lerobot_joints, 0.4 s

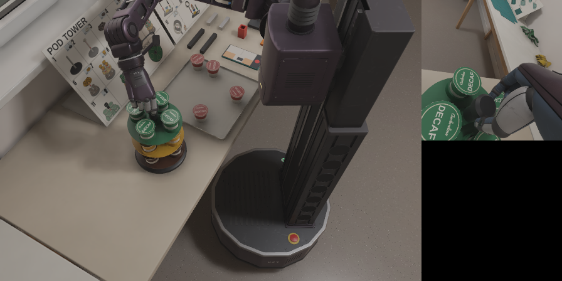R joints 99 19 -90 93 123 -64 -44, 417 88 225, -1 -1 -100, -39 92 0, 17, tips 13 18 105, 13 58 105, 6 38 59, -8 35 52, -18 34 47. Torso joints 594. Base. Camera 261 708 999, 0 -55 -83, -100 0 0
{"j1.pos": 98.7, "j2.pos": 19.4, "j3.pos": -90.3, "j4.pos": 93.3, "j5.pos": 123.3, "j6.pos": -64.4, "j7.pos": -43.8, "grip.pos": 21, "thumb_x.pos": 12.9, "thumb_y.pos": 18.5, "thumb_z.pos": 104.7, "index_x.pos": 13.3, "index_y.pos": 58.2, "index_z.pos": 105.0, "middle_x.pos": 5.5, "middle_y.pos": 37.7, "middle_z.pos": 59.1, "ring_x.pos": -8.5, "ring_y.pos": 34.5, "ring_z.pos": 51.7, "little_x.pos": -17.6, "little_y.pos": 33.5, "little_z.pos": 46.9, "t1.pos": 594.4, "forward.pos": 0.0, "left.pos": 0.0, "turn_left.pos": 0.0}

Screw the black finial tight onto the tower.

{"j1.pos": 98.7, "j2.pos": 19.4, "j3.pos": -90.4, "j4.pos": 93.5, "j5.pos": 123.3, "j6.pos": -64.3, "j7.pos": -43.6, "grip.pos": 30, "thumb_x.pos": 8.7, "thumb_y.pos": 13.9, "thumb_z.pos": 104.7, "index_x.pos": 16.7, "index_y.pos": 62.8, "index_z.pos": 105.1, "middle_x.pos": 5.5, "middle_y.pos": 37.7, "middle_z.pos": 59.2, "ring_x.pos": -8.6, "ring_y.pos": 34.5, "ring_z.pos": 51.1, "little_x.pos": -17.6, "little_y.pos": 33.6, "little_z.pos": 46.6, "t1.pos": 594.4, "forward.pos": -0.1, "left.pos": 0.0, "turn_left.pos": 0.0}
